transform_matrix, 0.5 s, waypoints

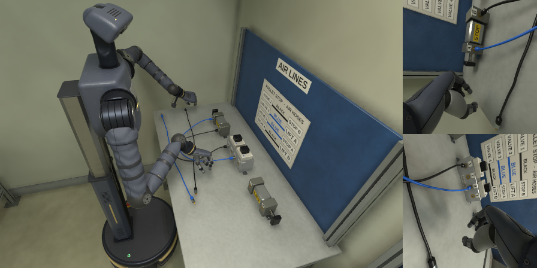R 421 -163 957, 18 -51 -84, 95 31 1, 12, tips 15 27 124, 15 66 125, 7 43 74, -10 40 66, -22 40 59. L 475 449 958, 23 54 -81, -92 39 0, 12, tips 15 -28 124, 15 -66 125, 6 -43 75, -10 -40 66, -21 -39 60. Base. Camera 179 -910 1854, 20 74 -64, 97 -24 3
right matrix: -0.257 0.950 0.176 0.421 0.799 0.311 -0.514 -0.163 -0.544 0.008 -0.839 0.957; gripper: 0.012; thumb: 0.015 0.027 0.124; index: 0.015 0.066 0.125; middle: 0.007 0.043 0.074; ring: -0.010 0.040 0.066; little: -0.022 0.040 0.059
left matrix: -0.312 -0.923 0.228 0.475 -0.746 0.386 0.543 0.449 -0.589 -0.001 -0.808 0.958; gripper: 0.012; thumb: 0.015 -0.028 0.124; index: 0.015 -0.066 0.125; middle: 0.006 -0.043 0.075; ring: -0.010 -0.040 0.066; little: -0.021 -0.039 0.060
base: 0.000 0.000 0.000

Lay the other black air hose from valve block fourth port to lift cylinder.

right matrix: 0.142 0.986 -0.086 0.357 0.828 -0.166 -0.536 -0.207 -0.543 0.005 -0.840 0.923; gripper: 0.013; thumb: 0.014 0.027 0.124; ring: -0.010 0.040 0.065; little: -0.021 0.040 0.059
left matrix: 0.025 -0.999 -0.025 0.442 -0.805 -0.035 0.592 0.513 -0.593 0.005 -0.805 0.923
